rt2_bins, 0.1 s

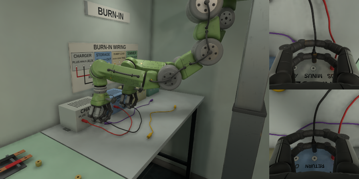R 458 144 39, 0 0 -100, -1 100 0, 0, tips 18 -7 130, 18 5 130, -18 11 129, -18 -12 129. L 457 374 39, 0 0 -100, -1 100 0, 0, tips 19 7 130, 18 -5 130, -18 -11 129, -18 12 129. Base. Camera -92 898 397, 55 -80 -25, -82 -57 1

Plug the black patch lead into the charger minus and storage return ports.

0 132 128 128 128 127 123 255 128 128 128 128 128 128 128 128 128 128 128 128 131 128 128 128 127 124 255 128 128 128 128 128 128 128 128 128 128 128 128 128 128 128
